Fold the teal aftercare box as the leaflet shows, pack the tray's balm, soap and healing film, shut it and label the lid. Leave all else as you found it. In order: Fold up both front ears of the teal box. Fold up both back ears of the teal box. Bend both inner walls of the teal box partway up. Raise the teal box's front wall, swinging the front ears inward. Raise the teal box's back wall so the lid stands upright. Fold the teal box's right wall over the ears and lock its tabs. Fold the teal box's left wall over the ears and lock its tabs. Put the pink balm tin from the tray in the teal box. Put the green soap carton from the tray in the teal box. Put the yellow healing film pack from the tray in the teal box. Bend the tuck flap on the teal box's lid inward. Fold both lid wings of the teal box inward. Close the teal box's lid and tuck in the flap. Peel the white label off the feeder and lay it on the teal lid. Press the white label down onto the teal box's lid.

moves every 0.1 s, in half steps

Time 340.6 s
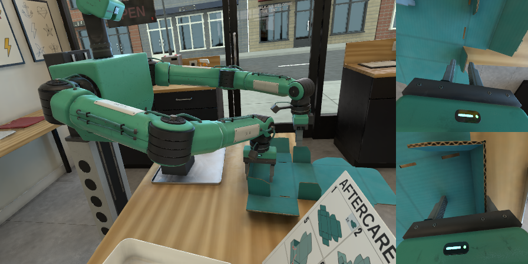C522 R543630432498600501405498530072e476554371 L591610456503600499530500596030e532552530

L530504490497500490500e499498474
R489518500501500509500 Le501498492
hold
R489518500503500510497 L498500499
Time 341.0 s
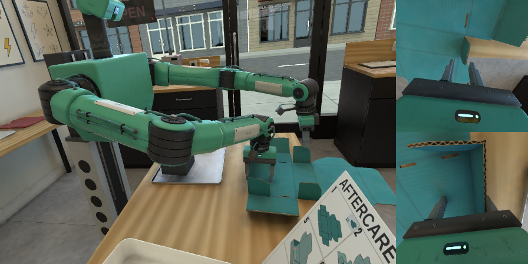C522 R543630432498600501405498530072e476554371 L594610454507600498530500595033e532551528

hold
hold
hold
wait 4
L505526504
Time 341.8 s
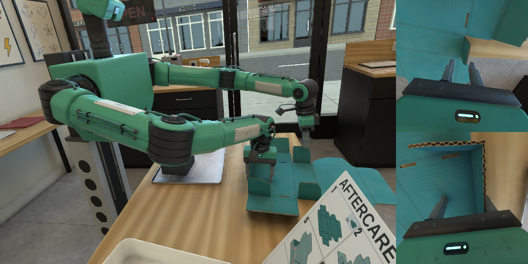C522 R543630432498600501405498530071e476554371 L594610454507600498530500596033e532551528

L512554507501500503497
L510562506
L504550500500500500480
L499532497
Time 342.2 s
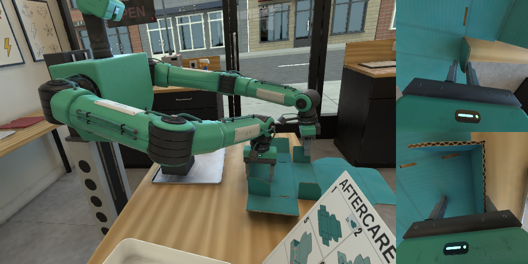C522 R543630432498600501405498530071e476554371 L597622455506600498530500596010e530557524

L498514495
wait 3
L498500499500500500497
hold
hold
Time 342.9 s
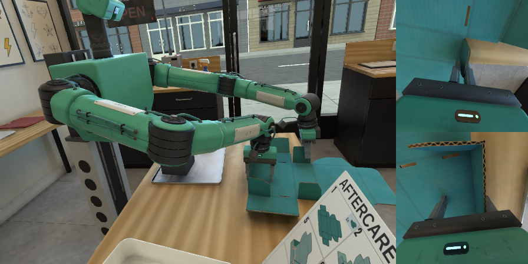C522 R543630432498600501405498530071e476554371 L597624454506600498530500596009e530558523

L497498501
hold
hold
L499498502500500500497
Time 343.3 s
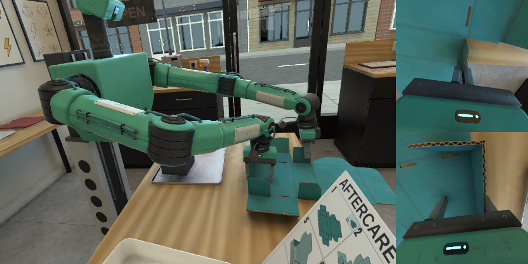C522 R543630432498600501405498530071e476554371 L596624454506600498530501595003e530558523

hold
L497494503501500498500
L490488505500500494506
L481478505498500489500
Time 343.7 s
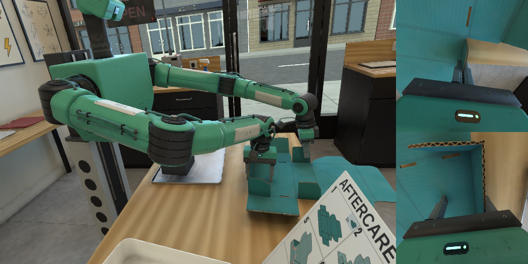C522 R543630432498600501404498529070e476554371 L596623454509600497529500596002e530558526

L471470508495502485500
R489518500502502507500 L464468510493502480500
L458472509489502472506e504492579
L454476508488502465500
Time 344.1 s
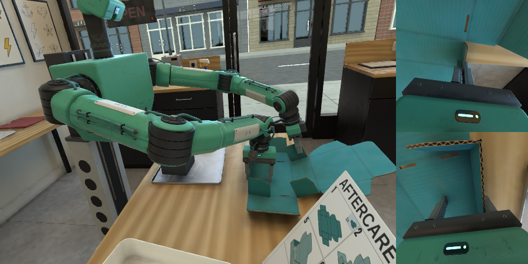C522 R543630433498600501404498529070e476554371 L589618457530595492528499596003e531557542

L450482508487504463500
L450492508485504460500
L448500508485504456500
L450508507485504456500
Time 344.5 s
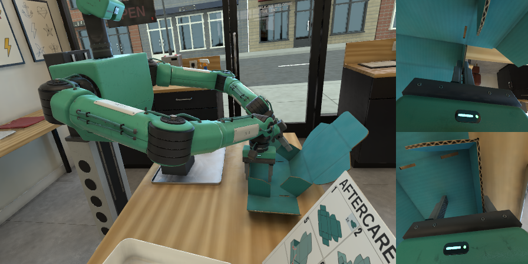C522 R542630433498600501404497529069e476554371 L581616460560578483528499596004e529560557

L455516504485504456500
L463518501487504467500e484534526
L475514497493504484500
hold
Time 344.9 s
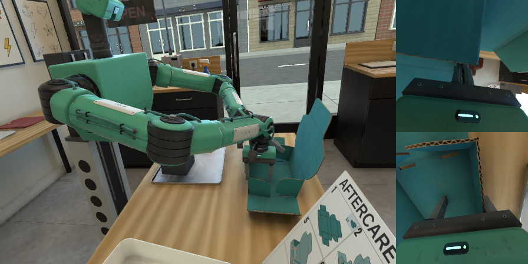C522 R542630433498600501404497529069e476554371 L576618461575562478528500596003e525566563

hold
L488506498499498502500
L480504501500494500500
L476506501500496500500
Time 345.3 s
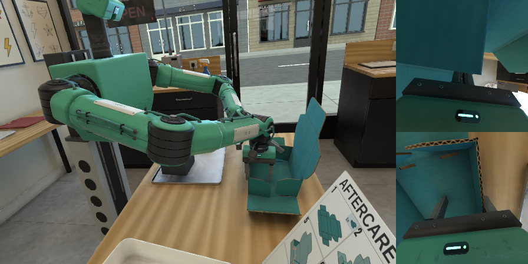C522 R542630433497600501404497529069e476554371 L575618462577561481524500597003e525567563

L476508501498500499500
L481506499500502500500
hold
hold
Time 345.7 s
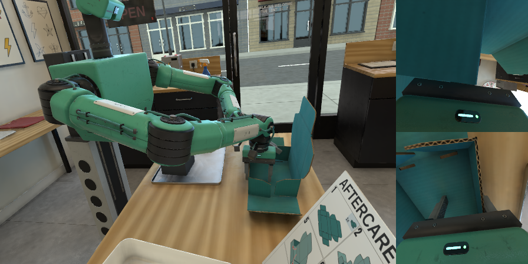C522 R542630433497600501404497529069e476554371 L573619462578560481524500597003e525569563

hold
L483502500498500495508
L476504501496498488500
L478508500
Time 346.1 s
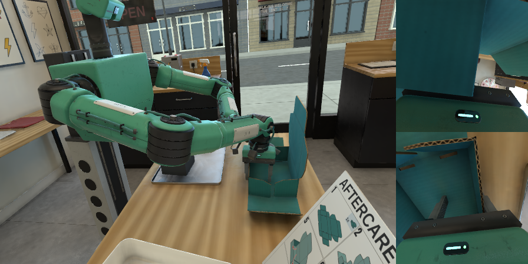C522 R542630433497600501404497529069e476554371 L571620463582554481522500597003e524571563

L485512499
hold
hold
L493510497500502500500
hold
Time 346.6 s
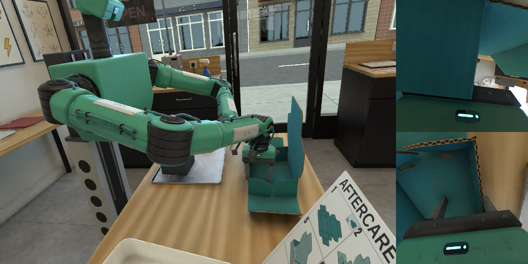C522 R542630433497600501404497529069e476554371 L571621463582555481523500597003e523571564

hold
L494504498
L496500500
L497498501500500500500
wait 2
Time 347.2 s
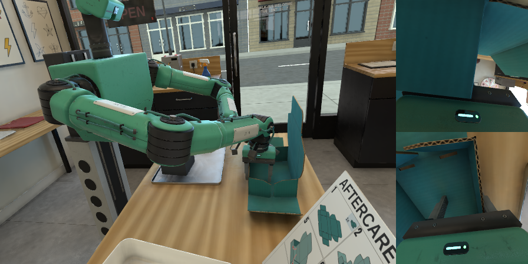C522 R542630433497600502404497529069e476554371 L571620463581555481523500597003e523571564

R487482499500496504500e500486496 L496498499500500500490
R478440500499492502500e498462484
R475394503500490500500e494442476
R477374500500496496500e489438472
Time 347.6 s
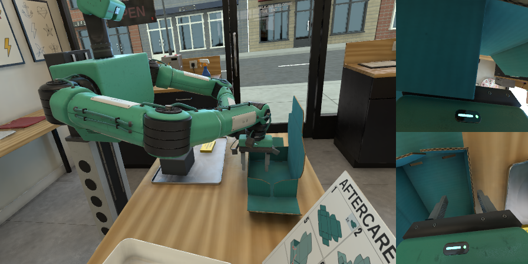C522 R539616433498600501403498524069e475547367 L571620463581556481523500597002e524571564

R486390480502516490500e478446462
R496422455505538487493e466466450
R505460427509560482500e451490438
R511488410512576479487e440502432
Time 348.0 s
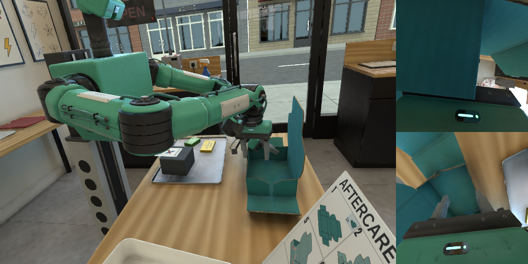C522 R539602422511599504416507554052e468539357 L571620463581556481523500597002e523571564

R511502404514582480500
R512502402514582480487
R513500400513582477500
R511502399513582477488
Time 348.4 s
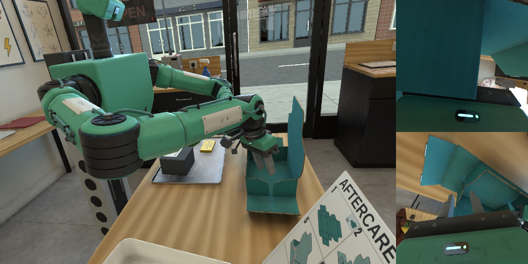C522 R542602401528596502464509593026e455541343 L571620463581556481523500597002e524571564

R511502399513582477500e448512463
R513504400513580477487e454510469
R513522400510566474500 Le501498496
R512542402507546471489
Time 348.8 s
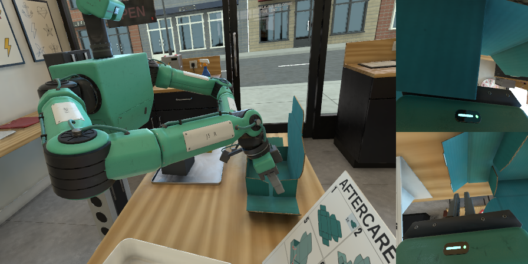C522 R545606379544589492516501599001e443544336 L571620463581556481523500597002e524571564

R510556414501524470500
R509558433495508474500
R505538464495500485500
R500512489
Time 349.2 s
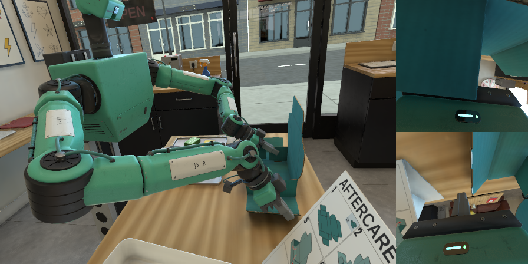C522 R547615367556582487522500597000e435551332 L571620463581556481523500597002e524570564

hold
hold
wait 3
R501498503
hold
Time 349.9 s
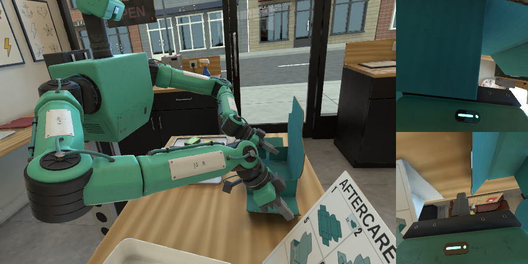C522 R547615367556582487522500598000e435551332 L571620463581556481523500597002e524570564

hold
hold
R494536504501502498500
R492568510
